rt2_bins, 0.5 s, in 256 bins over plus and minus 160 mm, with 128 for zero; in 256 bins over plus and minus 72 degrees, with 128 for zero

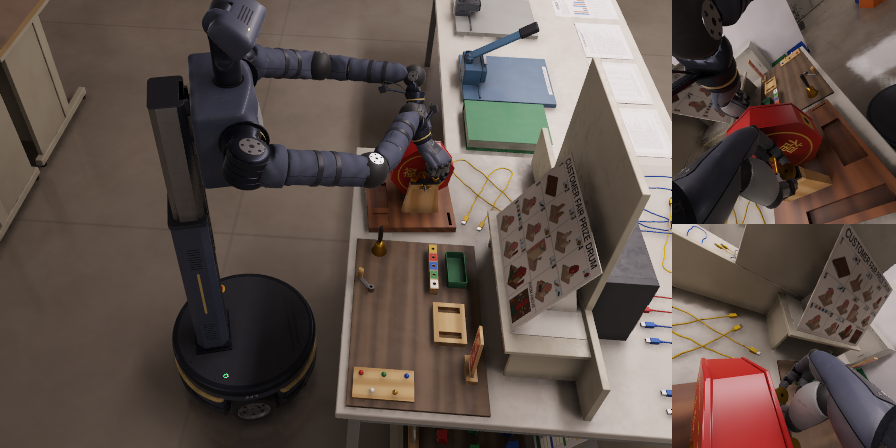R 648 -17 178, 1 0 -100, 65 -76 0, 10, tips 16 29 124, 15 63 125, 7 45 63, -10 42 56, -22 42 51. L 609 142 177, -1 0 -100, 5 100 0, 10, tips 16 -29 124, 15 -63 125, 7 -45 63, -10 -42 56, -22 -42 51. Base. Camera 45 -1425 1535, 14 67 -73, 98 -18 2

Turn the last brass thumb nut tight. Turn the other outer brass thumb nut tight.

0 128 128 128 128 128 155 224 127 117 131 126 139 131 128 128 128 128 128 128 128 128 128 129 128 127 128 128 156 223 128 140 131 127 116 131 128 128 128 128 128 128 128 128 128 128 128 128
